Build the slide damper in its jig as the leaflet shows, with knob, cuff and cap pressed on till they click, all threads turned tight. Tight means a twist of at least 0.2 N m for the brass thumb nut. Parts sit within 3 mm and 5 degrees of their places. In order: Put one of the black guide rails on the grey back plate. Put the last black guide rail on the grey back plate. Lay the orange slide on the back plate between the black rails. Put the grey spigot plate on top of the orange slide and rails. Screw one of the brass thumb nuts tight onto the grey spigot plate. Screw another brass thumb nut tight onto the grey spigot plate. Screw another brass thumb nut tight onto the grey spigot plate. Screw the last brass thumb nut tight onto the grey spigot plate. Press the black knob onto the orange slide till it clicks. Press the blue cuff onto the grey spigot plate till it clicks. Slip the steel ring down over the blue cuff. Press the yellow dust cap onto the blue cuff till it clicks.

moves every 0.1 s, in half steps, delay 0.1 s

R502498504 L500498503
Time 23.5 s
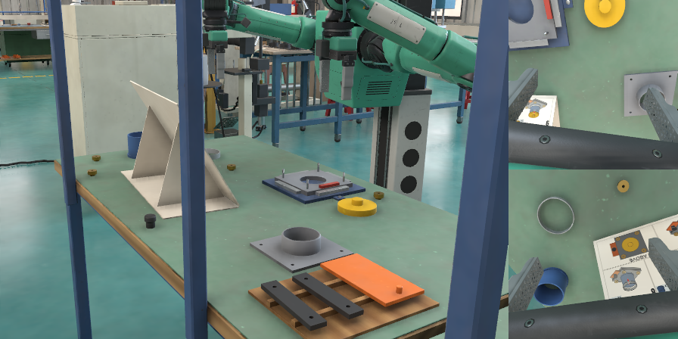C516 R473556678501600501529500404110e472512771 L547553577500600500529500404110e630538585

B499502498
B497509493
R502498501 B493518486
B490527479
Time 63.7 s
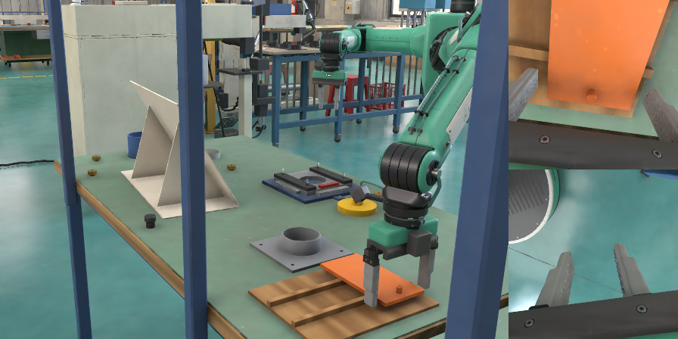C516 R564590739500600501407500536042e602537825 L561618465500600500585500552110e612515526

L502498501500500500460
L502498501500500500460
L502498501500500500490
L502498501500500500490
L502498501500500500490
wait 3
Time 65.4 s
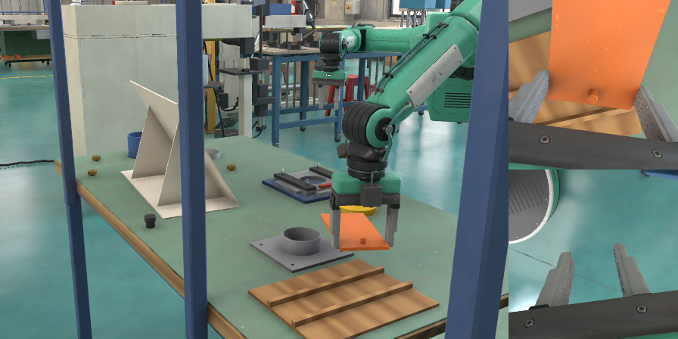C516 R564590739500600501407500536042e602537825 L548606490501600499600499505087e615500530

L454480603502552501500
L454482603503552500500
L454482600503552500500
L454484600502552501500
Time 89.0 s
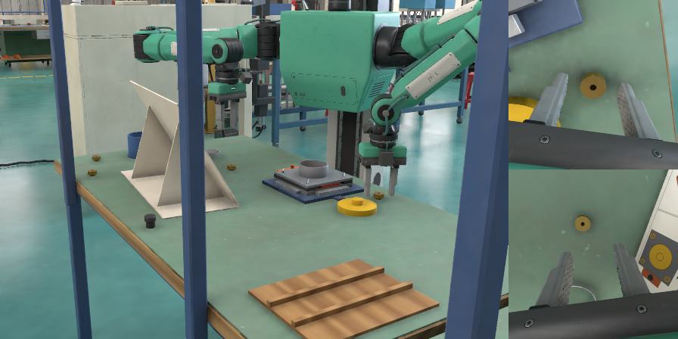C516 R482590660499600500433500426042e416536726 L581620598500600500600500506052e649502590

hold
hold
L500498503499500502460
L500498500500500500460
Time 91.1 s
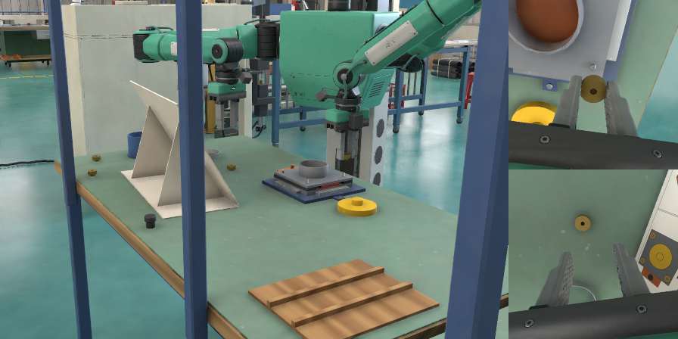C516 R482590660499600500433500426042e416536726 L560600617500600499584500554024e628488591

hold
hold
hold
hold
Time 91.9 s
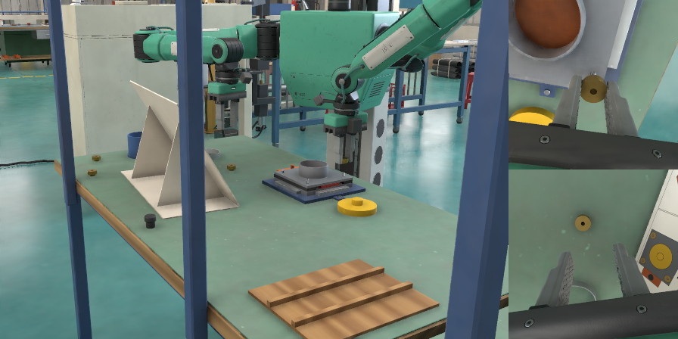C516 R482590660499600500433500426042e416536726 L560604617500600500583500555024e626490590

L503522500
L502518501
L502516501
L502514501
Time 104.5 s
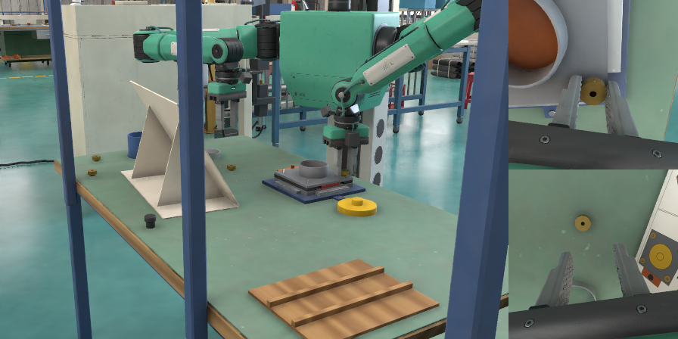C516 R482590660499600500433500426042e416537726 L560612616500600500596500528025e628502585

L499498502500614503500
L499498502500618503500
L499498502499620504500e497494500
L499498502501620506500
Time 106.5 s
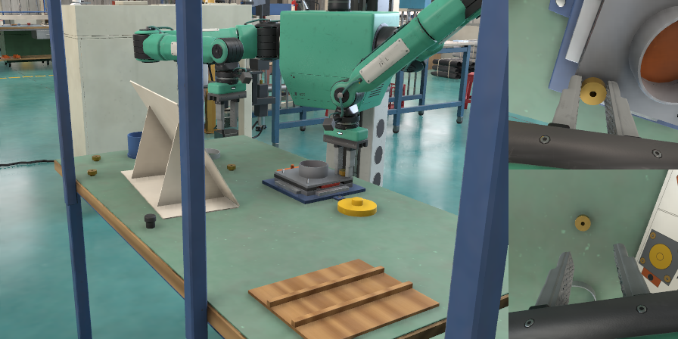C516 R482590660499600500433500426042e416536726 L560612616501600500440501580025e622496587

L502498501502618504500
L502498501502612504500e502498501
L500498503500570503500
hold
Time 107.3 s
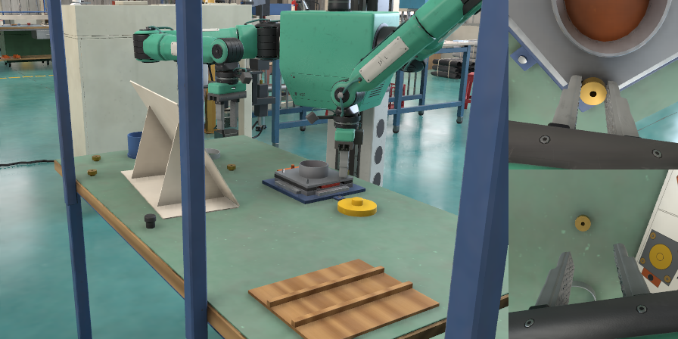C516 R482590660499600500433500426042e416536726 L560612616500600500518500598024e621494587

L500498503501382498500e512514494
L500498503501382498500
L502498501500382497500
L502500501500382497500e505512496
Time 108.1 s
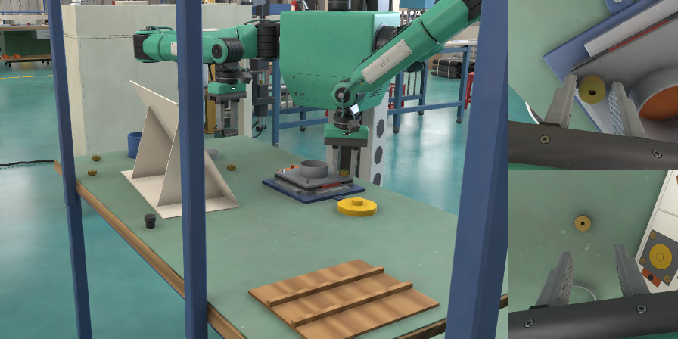C516 R482590660499600500433500426042e416536726 L560612616500600501400500501034e624497586

L502500501500382497500e505512496
L500498503500382497500
L500498503501380498500e507514498
L500498500501380498500
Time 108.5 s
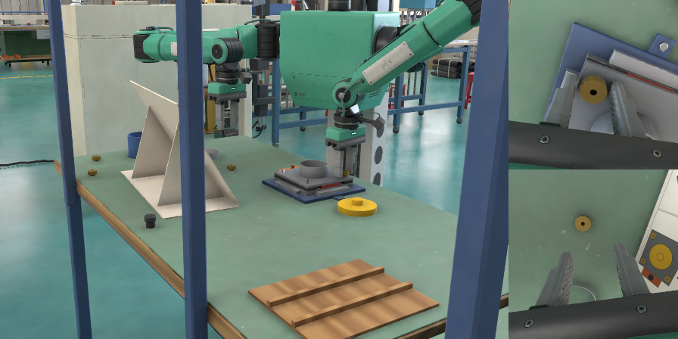C516 R482590660499600500433500426042e416537726 L560612617499600501435500424034e626500586

L502500501502380497500e508514496
L502498501501382496500
L500498503500380497500e505514496
L499498502500380497500
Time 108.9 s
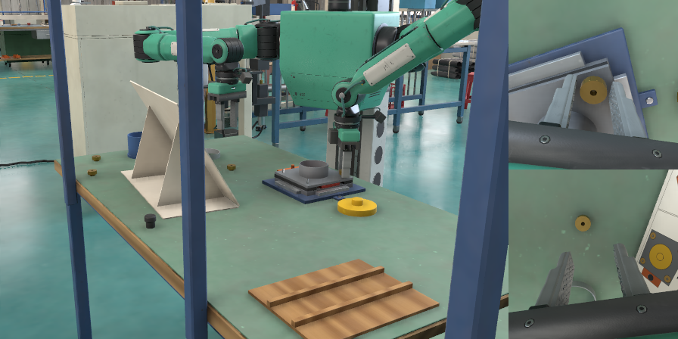C516 R482590660499600500433500426042e416536726 L560612616500600501518501402034e628502585

L502500501501382498500
L502500501501380498500e508514496
L502498501500380497500
L500498500500384497500e486488502
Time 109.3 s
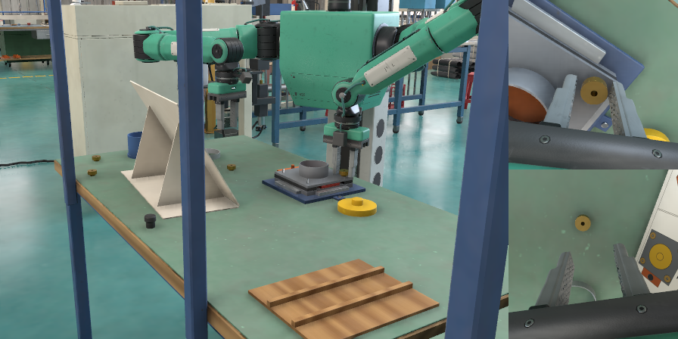C516 R482590660499600500433500426042e416536726 L560612616499600501587501452034e630504584

L500498503501384498500
L500498503501390498465
L502500501501430498500
L502500501500484500500
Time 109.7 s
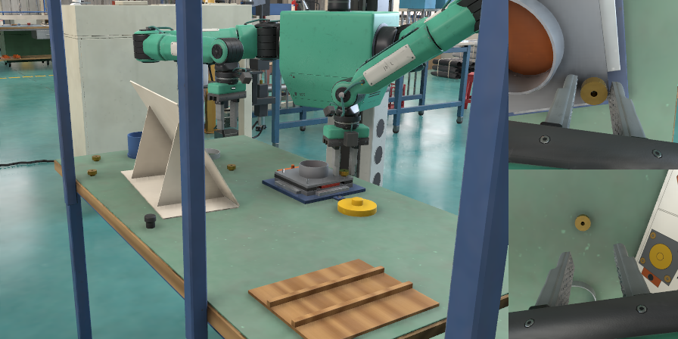C516 R482590660499600500433500426042e416536726 L560612616500600500596500529025e629503585

L500498500499546502500
L502500501499594502500
L500498500498614503500e493492502
L499498502499620504500
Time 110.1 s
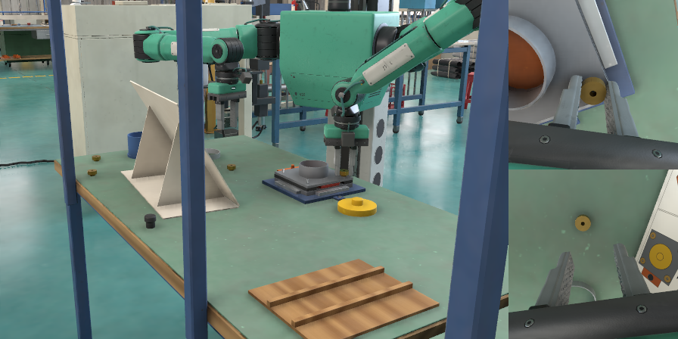C516 R482590660499600500433500426042e416536726 L560612616500600500599500488024e627502585

L499498502499618504500
L499498502501620506500e496494502
L499498502501620506500
L499500502501620506500
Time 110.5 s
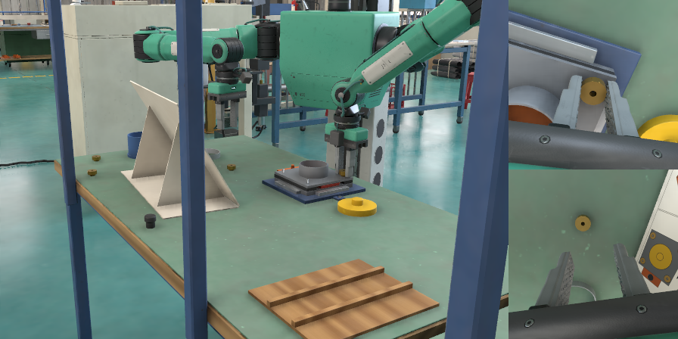C516 R482590660499600500433500426042e416536726 L560612616500600500554500416024e626499586

L499500502501618506500e496496502
L498500503502618504500
L499498504502620504500
L499498504502618504500e496498502
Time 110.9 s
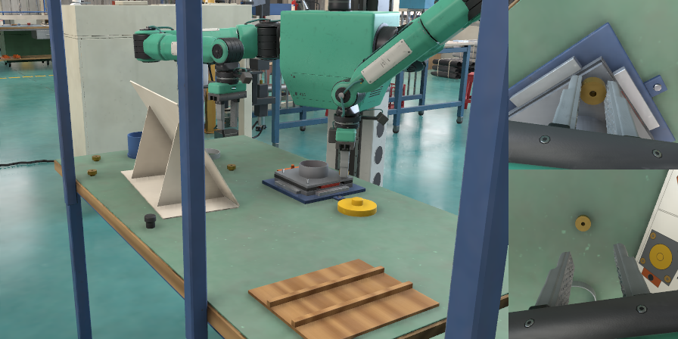C516 R482590660499600500433500426042e416536726 L560612616500600500470500405024e624497586

L500498503502618504500
L500498503500618503500
L500500503500618503500
L500500503499618504500e494496501
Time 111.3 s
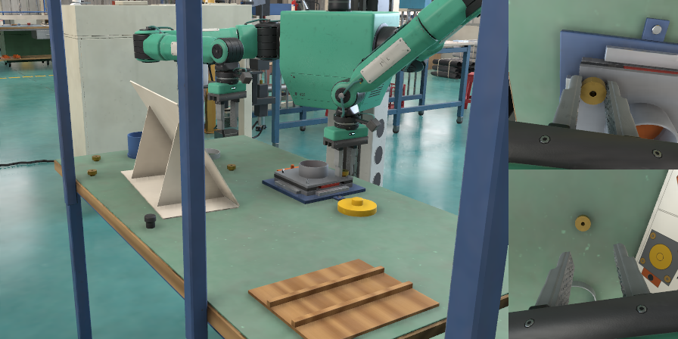C516 R482590660499600500433500426042e416536726 L560612616500600501407501463024e623495587

L500500503499618504500
L500498503499620504500e513520492
L500498503499620504500e520526490
L500498503501620506500
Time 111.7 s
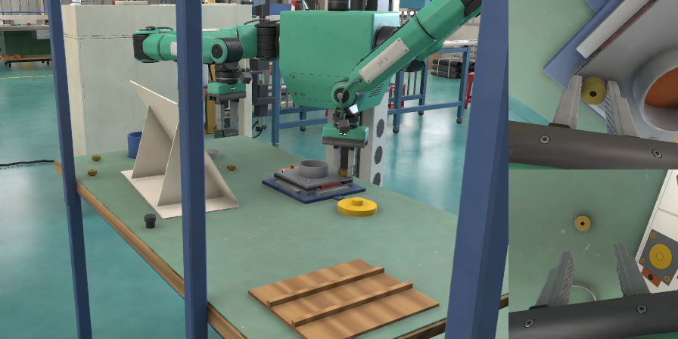C516 R481590660500600500433500426042e416536726 L560612616501600500412501548024e622495587

L500498503502618504500e500498500
L502498501502618504500
L502498501502618504500
L502498501502612504500
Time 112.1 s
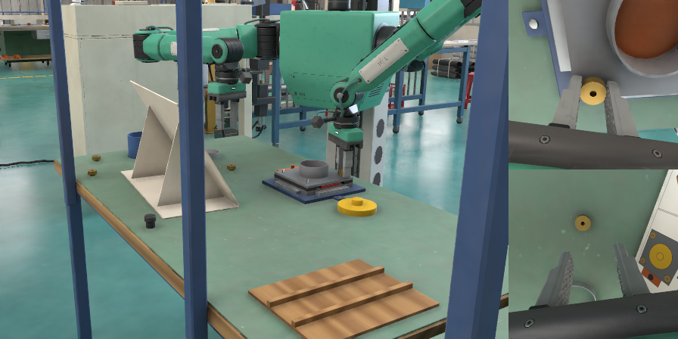C516 R482590660499600500433500426042e416536726 L560612616501600500480500598024e622496587

L500498503500572503500
hold
L500498503502504501500
hold
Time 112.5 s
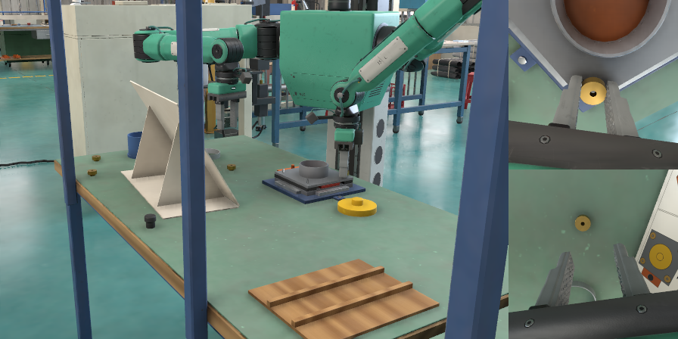C516 R482590660499600500433500426042e416536726 L560612616501600500523500597024e621494587

hold
L502498501502452501511e512512497
L502498501501406498500
L502498501501388498500
L500500503501388498500e508514496
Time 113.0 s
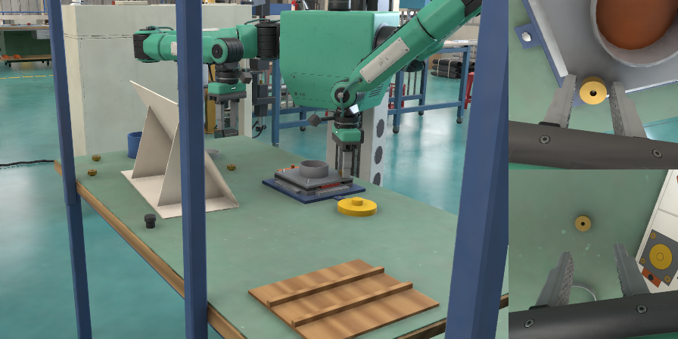C516 R482590660499600500433500426042e416536726 L560612616501600500479500598035e622495587

L500500503501386498500
L502500501500384497500e509514494
L500498503500384497500
L500498503500386497500
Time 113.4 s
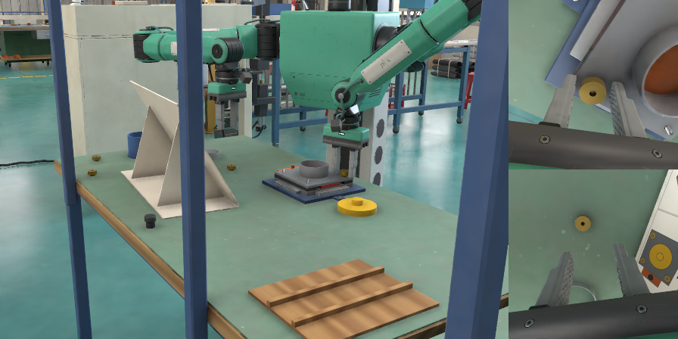C516 R482590660499600500433500426042e416536726 L560612616500600501413500549035e624497586

L502498501500386497500e508512496
L502498501500384497500
L500500503501386498500
L500500503501386498500e507512498
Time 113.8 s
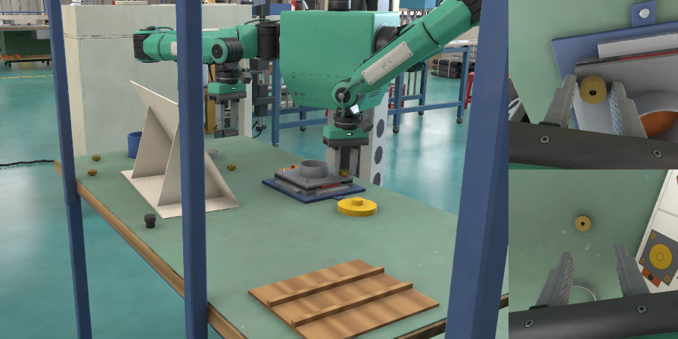C516 R482590660499600500433500426042e416536726 L560612616500600501406500467035e626499586

L500498503500384497500
L502498501500384497500e508514496
L500498500501386498500
L502500501501386498500
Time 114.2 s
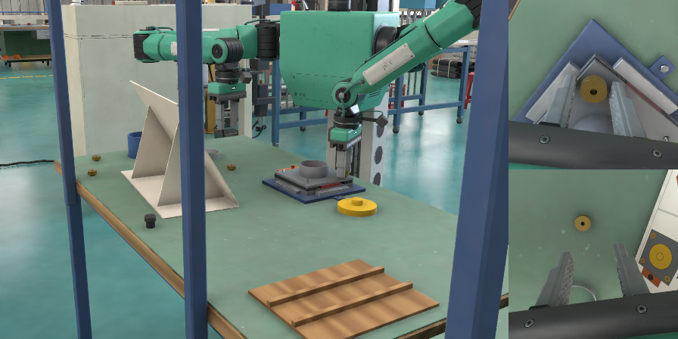C516 R482590660499600500433500426042e416536726 L560612617499600501463500407035e627501585

L500498503500388497500e506512495
L500498503500386497500
L502500501501386498500
L500498500501384498500
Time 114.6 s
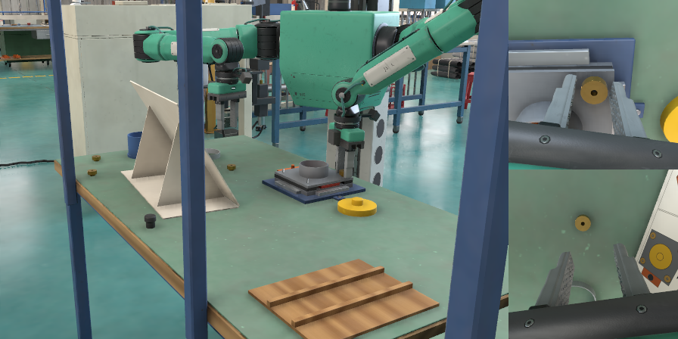C516 R482590660499600500433500426042e416536726 L560612617499600500544501410035e629504584

L499498502501384498500e492494501
L500498503500384497500
L500498503500386497500
L502498501501394498465
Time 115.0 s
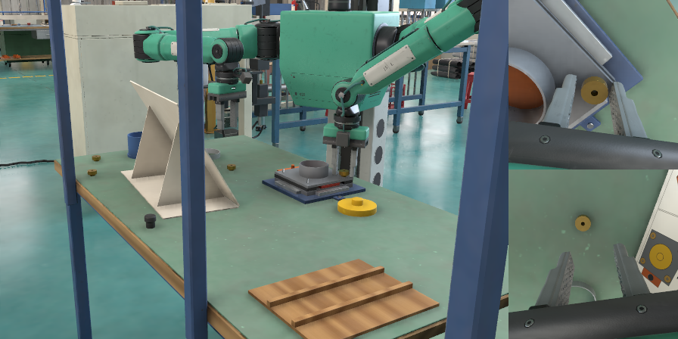C516 R482590660499600500433500426042e416536726 L560612617500600500597500475035e629503585

L502500501501434498500
L502500501500486500500
L502500501499546502500
L502500501499594502500
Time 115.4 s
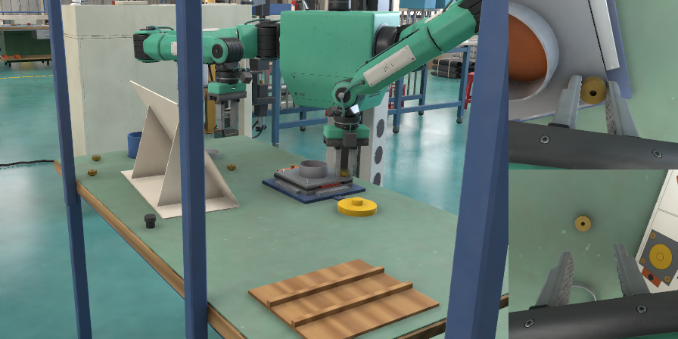C516 R482590660499600500433500426042e416536726 L560612616500600500600500508025e629504584

L500500500500614503500
L499498502499620504500e496492502
L499498502499618504500
L499498502501618506500
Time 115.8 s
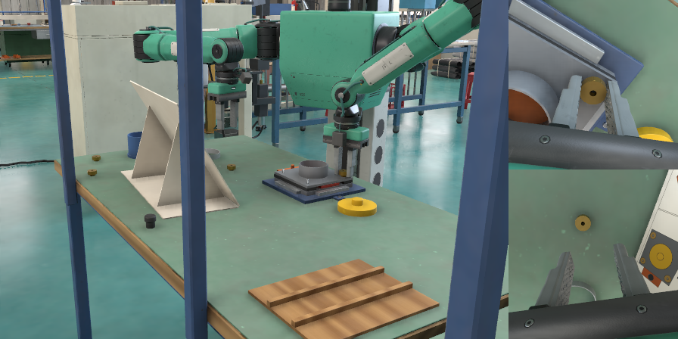C516 R482590660499600500433500426042e416536726 L560612616500600500573500432025e627501585

L499498502501620506500e499494502
L500498503501618506500
L500498503502618504500
L500498503500618503500e493494502
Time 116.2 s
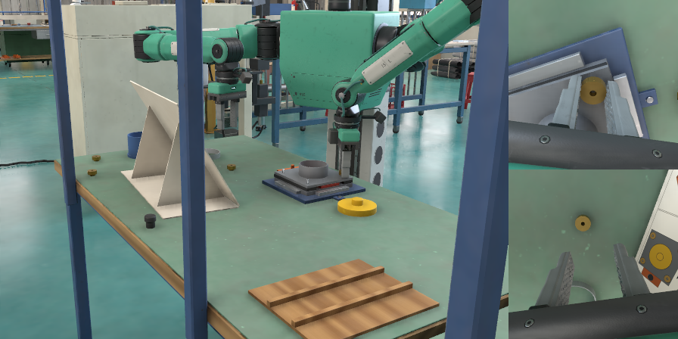C516 R482590660499600500433500426042e416536726 L560612616499600500494500400025e625499586

L500498503500620503500
L500498503500620503500
L500498503500620503500e494496501
L500498503500618503500
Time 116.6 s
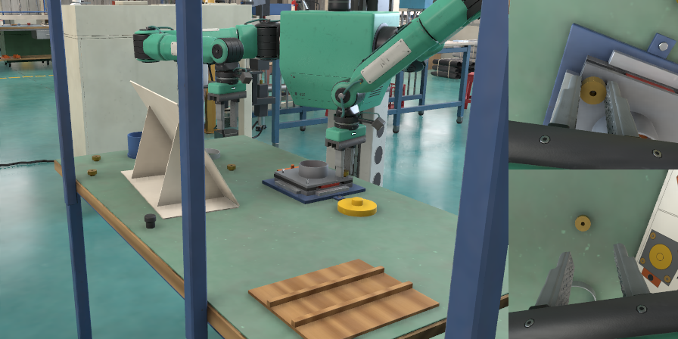C516 R482590660499600500433500426042e416536726 L560612616500600501419501441025e623496586

L500498503499618504500
L500498503499618504500
L500498503499620504500e494496501
L500498503499620504500e512514494
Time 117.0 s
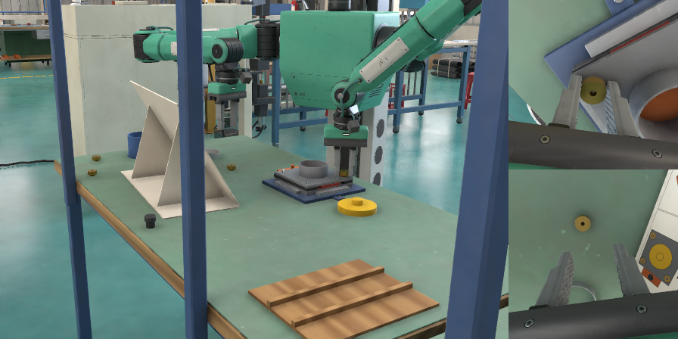C516 R482590660499600500433500426042e416536726 L560612616501600501403501524025e621495587

L500498503501620506500e520524493
L502498501502612504500e514516495
L502498501500572503500
hold
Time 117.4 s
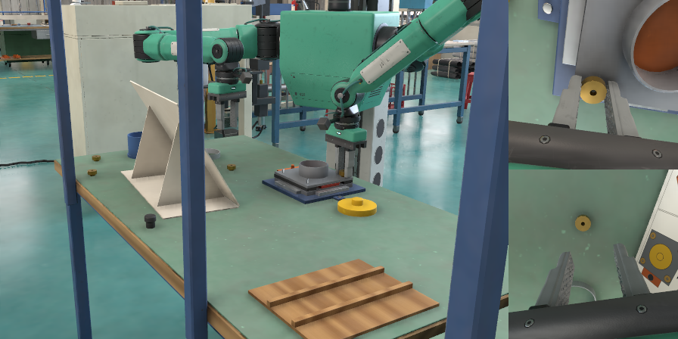C516 R482590660499600500433500426042e416536726 L560612616501600500451500587024e623497586

hold
hold
L500498503502502501511
hold
hold
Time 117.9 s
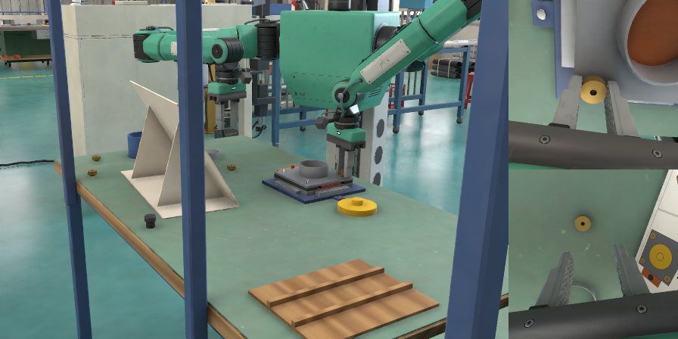C516 R482590660499600500433500426042e416536726 L560612616500600500455500589030e623497586

hold
hold
hold
R475498517500488500510 L502472501498498499500
R449498532500474500500 L506446499498492499500
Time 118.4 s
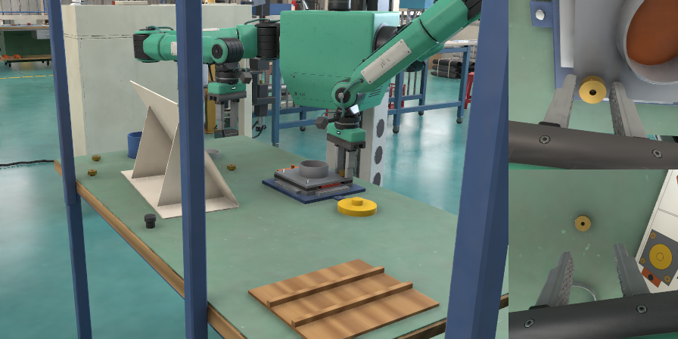C516 R482590660499600500433500426042e416536726 L560612616500600501456499590035e624497586

R427496548500464500500 L526430492498464499500
R419496557500458500500 L552432483498434499500
R413498558500456500500 L574446473500416500500e627498536
R413498558500456500500 L589466466501414498500e639520540
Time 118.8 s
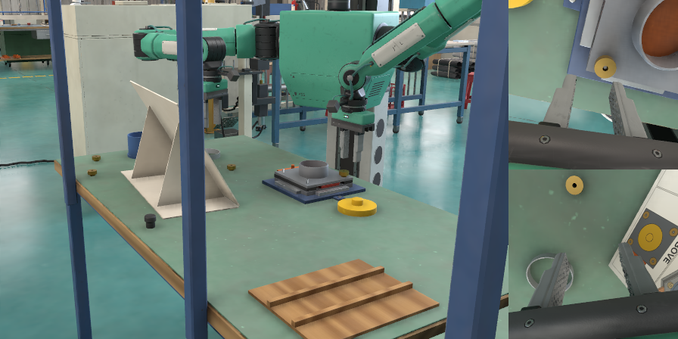C516 R467590669500600500453500412052e413536745 L566599614500600500434500575035e637490592

R415498559500458503500 L597480459500414497500e642538547
R413500561500460503500 L598486458500414497500
R423502555502464501500 L588490465500422497500
R430504548500468500500 L578492468500430497500
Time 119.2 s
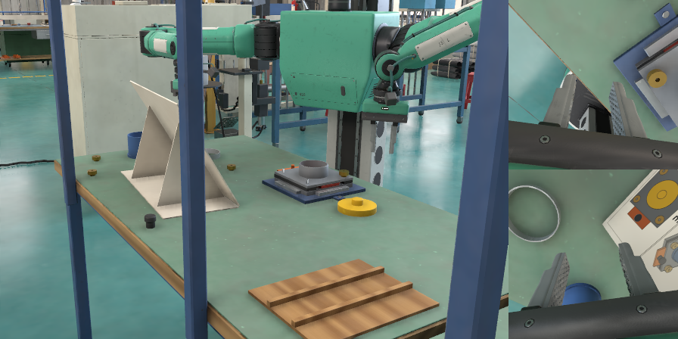C516 R451590679500600500479499402052e414536768 L583594608500600500404500528035e669498603

R440506538500474500500 L567494470500440497500
R454504526502482501500 L551496478500458497500
R468504514502488501500 L536496484500470497500e540564527
R472504512502490501500 L531496488500474497500e525522523
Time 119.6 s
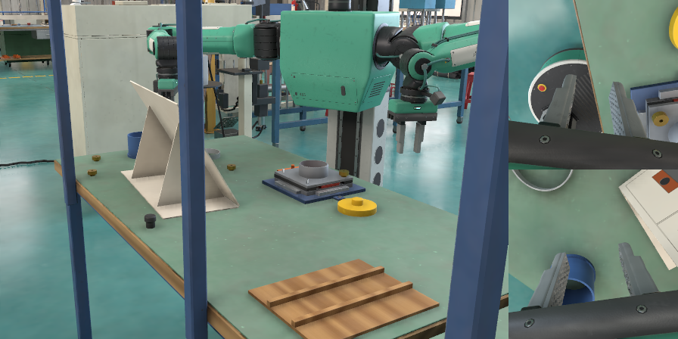C516 R435591689500600500501500400052e417536781 L599592601499600501402499478035e689518614

R472506512500490500500 L530496490498476499500e514470525
R473504513499490502500 L531494491498476499500
R473504513499490502500 L530494492500476497500
R459508509500486500500 L533492489500472497500e505452524
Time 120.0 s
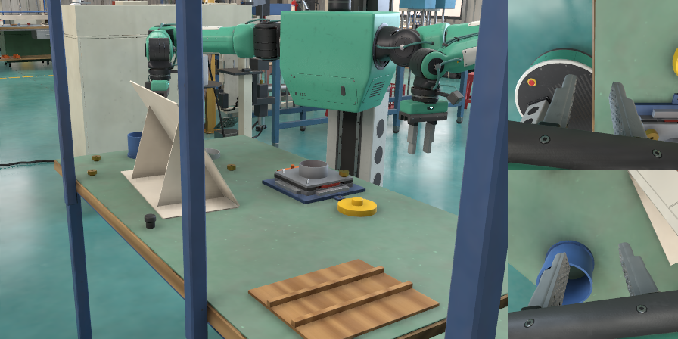C516 R429593691500600500509500400052e418536784 L605592599499600501408500460035e693514620

R430518508500478500500 L542492484500464500500e507448535
R406526506500474500500 L539490484500466500500
R400530501500472500500
R399532493500472503500e491500476 L506498499500496500500
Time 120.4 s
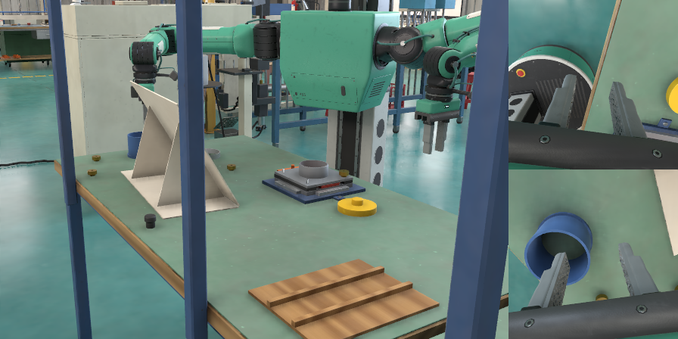C516 R415596692501600500523500403052e419537785 L613590596500600501420500440035e694503627

R401532487500474503500
R400530484499474502500
R405532485499476502500
R416528483499478502500
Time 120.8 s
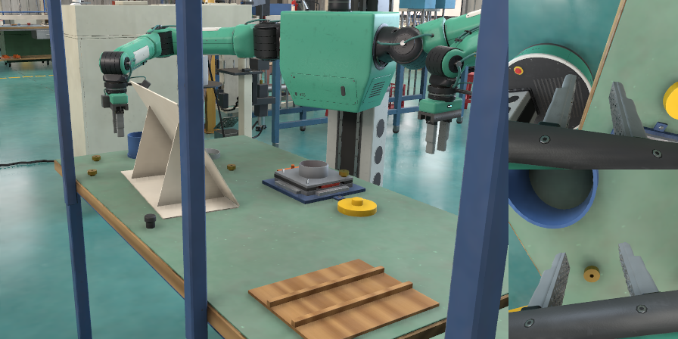C516 R393604689501600500542500409052e417538779 L613590595500600501421500439035e694502627

R432522485500482503500
R457514488500490503500
R482504494
hold
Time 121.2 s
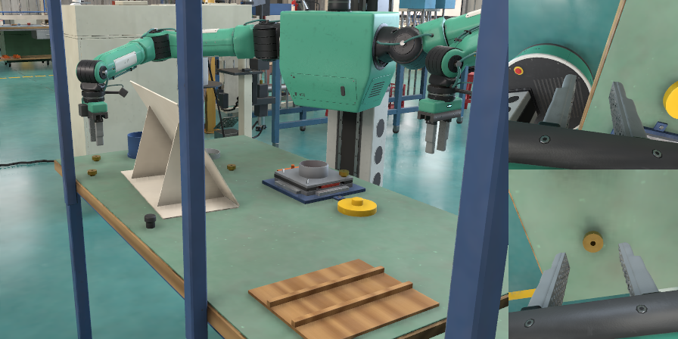C516 R378609686500600500554500416052e415540771 L613590595500600501421500439035e694502627

R502496501
R502498501500500500500
hold
hold
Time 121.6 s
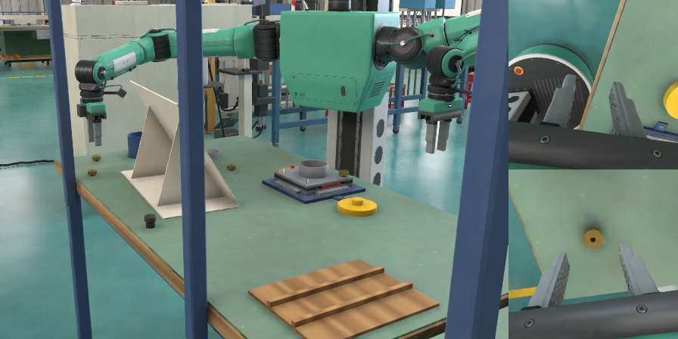C516 R378609686500600500554500416052e415540771 L613590596500600501421500439035e694502627

hold
R501498498 L503500502
hold
hold
hold
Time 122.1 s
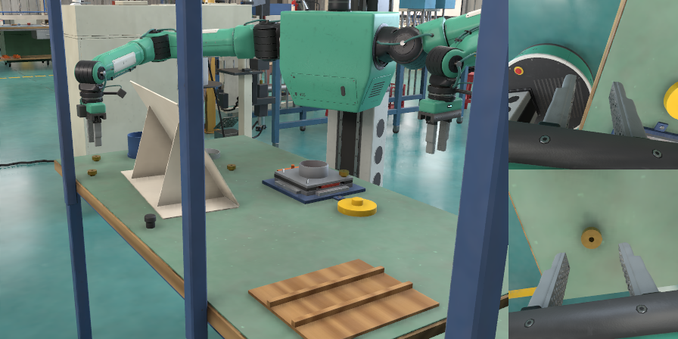C516 R378609685500600500554500416052e415540770 L613590596500600501421500439035e694502627

R502516504
R502534504
R502544504
R500542503
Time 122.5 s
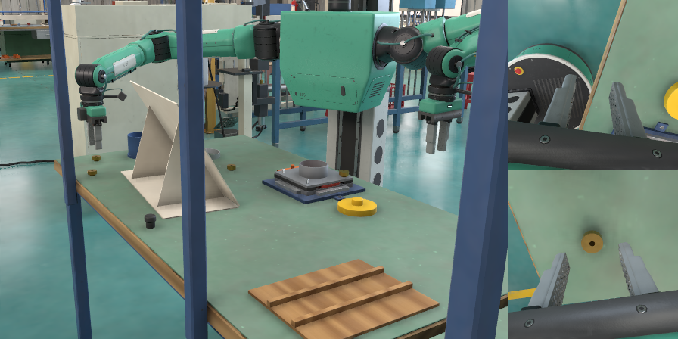C516 R378613685500600500554500416052e415541770 L614590596500600501421500439035e694502627

R500536503
R502528501
R502516501
R502504501
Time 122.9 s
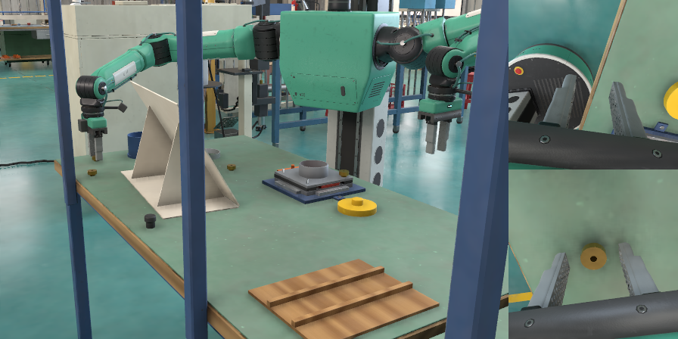C516 R378621686500600500554500416052e415544769 L613590596500600501421500439035e694502627

hold
R502496501500500500460
R502498501500500500460
R502498501500500500461
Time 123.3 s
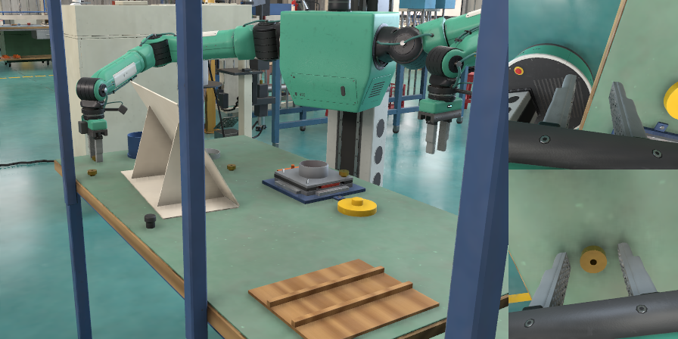C516 R378622686500600500554500416039e415544769 L613590596500600501421500439035e694502627

hold
hold
hold
R512472501500490500500
R528446503500480500500
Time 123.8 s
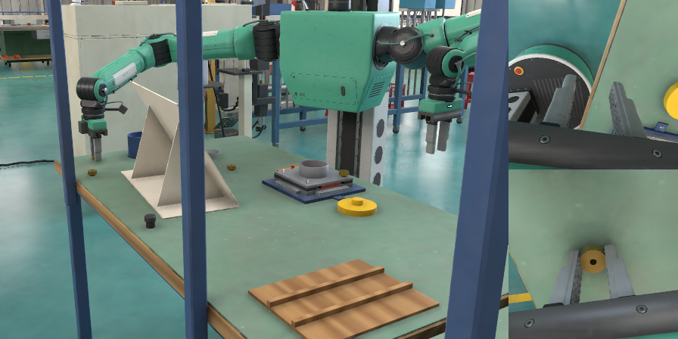C516 R378622686500600500554500416024e415544769 L613590596500600501421500439035e694502627

R554434505500464500500
R575434506500452500500
R591440505500448500500
R596446504500446500500e506478526
